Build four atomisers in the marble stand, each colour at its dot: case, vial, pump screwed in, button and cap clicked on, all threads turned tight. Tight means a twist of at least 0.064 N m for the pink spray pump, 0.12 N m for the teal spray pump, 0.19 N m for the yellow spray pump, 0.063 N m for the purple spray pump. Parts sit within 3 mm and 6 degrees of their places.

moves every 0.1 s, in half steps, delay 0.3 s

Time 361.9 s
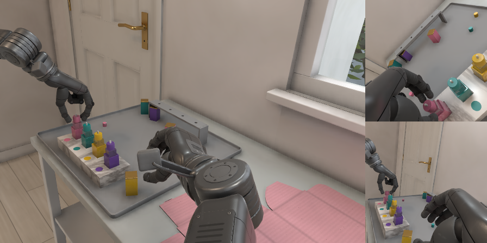C526 R490577365446570546510450586036t515521624i521572625m504572625r488573622l472575609e494555248 L431592439500600500416499446025t515473625i524434625m506433625r490460564l478461559e336545456

L498498499501438502500t500497499i499501500m500501500e568480499
L498498501502468501500t501489497i499504499m500504498r500500499l500500499
Lt502481493i498509497m499508496r500500497l501500497
Lt503477491i498512496m499511495
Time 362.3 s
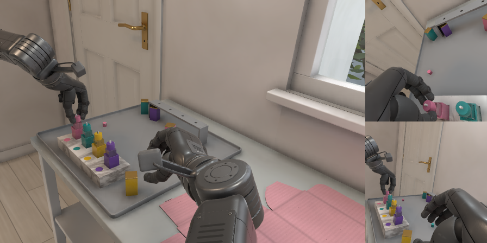C526 R490577365446570546510450586036t515521624i521572625m504572625r488573622l472575609e494555248 L431592439501600500477500403015t515468625i524439625m506438625r490460566l478461559e357546458

Lr500500497l501499497
Li498512495r500500497
Lt502481493l500500498
L498498499498504501500t502482493i498511496m500510496r500500497l500500498e494488502
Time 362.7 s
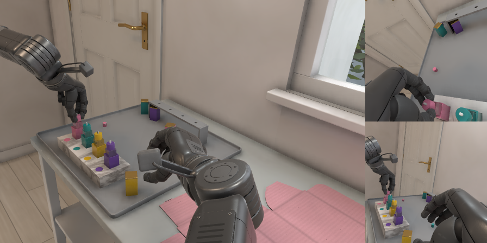C526 R490577364446570546510450586036t515521624i521572625m504572625r488573622l472575609e494555248 L431592439500600501485501401011t515465623i523439625m506439624r490460563l479461557e361544458

L498498499498508501500i499510497m500509497l500500498e492482500
L496498501500532500500t502483494m500508497r500499497l500499498e464482503
L498498501500564500500t502484495i499509497l500499498
L496498501500594500500t501486495i498508497m500507497r500499498l500499498
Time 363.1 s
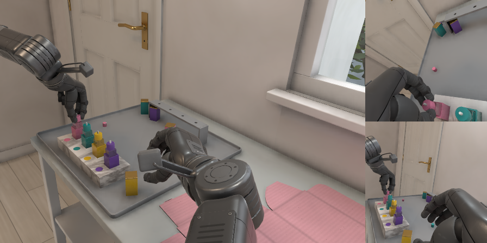C526 R490577364446570546510450586036t515521624i521572625m504572625r488573622l472575609e494555248 L431592439500600500484500401011t515465624i523440625m506439624r490460560l479460554e361543458

L496498501499610498500t501488496i498507497m500506497r500499499
L496498501499616498500t500488496i498506498m500505498l500499499e385502487
L498498501499612498500r499499499
L498498501499606498500t501485495i499508497m500506497r499499499
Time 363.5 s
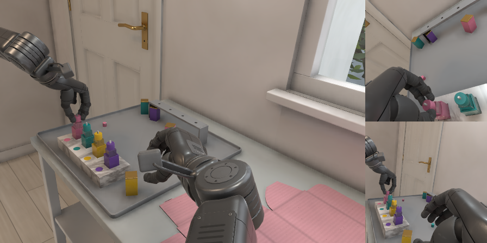C526 R490577364446570547510450586036t515521624i521572625m504572625r488573622l472575609e494555248 L431592439499600500443499418011t515465624i524440625m506439625r490459557l478459552e351541458

L498498501499598498500r500499499
L498498501499592498500
L500496500498592499500t500484494m500507497r500499500
L500496500498592499500t501483494i498509497
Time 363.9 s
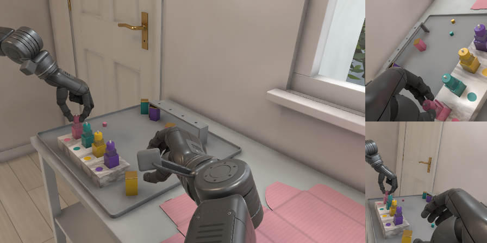C526 R490577365446570547510450586036t515521624i521572625m504572625r488573622l472575609e495556248 L431592439499600500403499477011t515466624i524440625m506439624r490458556l478458551e332542456

L500498500499596498500
L500498500500606500500m500508497e559530511
L499498498500614500500
L499498496499612498500
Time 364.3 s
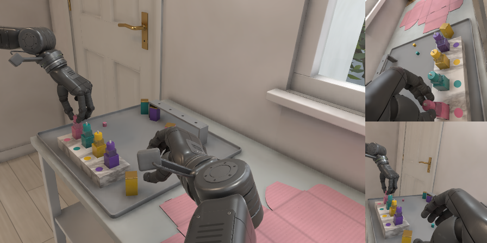C526 R490577365446570546510450586036t515521624i521572625m504572625r488573622l472575609e495556248 L431592439499600500407500536011t515465624i524440625m506439624r490457556l478458551e331543455

L498500499499596498500t500488496i499506498m500505498
L498498499500566500500t500496499i500502499m500502499
L498498499500534500500t500501500i500499500m500499500
L498498499500506500500t500501500i500499500m500499500
